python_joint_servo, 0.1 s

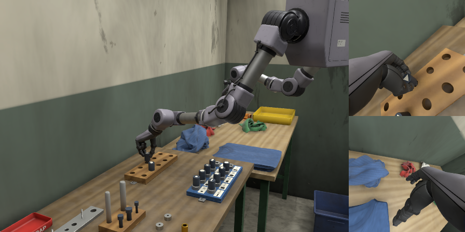R joints 31 -10 76 163 78 -167, 623 -92 207, -13 -1 -99, 97 -19 -12, 96, tips 15 -12 123, 26 105 124, 5 106 125, -16 106 122, -40 102 103. L joints 8 26 69 14 -43 20, 498 525 69, 0 0 -100, -92 -40 0, 21, tips 15 -28 124, 22 -64 125, 5 -63 125, -11 -40 59, -27 -38 54. Torso joints 678. Base. Camera -702 1149 585, 82 -53 -24, -54 -84 0
right.servo_j([0.534, -0.170, 1.319, 2.841, 1.354, -2.923])
right.gripper.move(0.096)
right.move_thumb(0.015, -0.012, 0.123)
right.move_index(0.026, 0.105, 0.124)
right.move_middle(0.005, 0.106, 0.125)
right.move_ring(-0.016, 0.106, 0.122)
right.move_little(-0.040, 0.102, 0.103)
left.servo_j([0.137, 0.454, 1.197, 0.240, -0.749, 0.356])
left.gripper.move(0.021)
left.move_thumb(0.015, -0.028, 0.124)
left.move_index(0.022, -0.064, 0.125)
left.move_middle(0.005, -0.063, 0.125)
left.move_ring(-0.011, -0.040, 0.059)
left.move_little(-0.027, -0.038, 0.054)
torso.move(0.678)
base.move(0.000, 0.000, 0.000)

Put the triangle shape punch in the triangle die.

left.servo_j([0.076, 0.491, 1.348, 0.272, -0.832, 0.365])
left.gripper.move(0.006)
left.move_thumb(0.017, -0.043, 0.120)
left.move_index(0.021, -0.057, 0.123)
left.move_middle(0.005, -0.056, 0.122)
left.move_ring(-0.011, -0.041, 0.057)
left.move_little(-0.027, -0.038, 0.053)
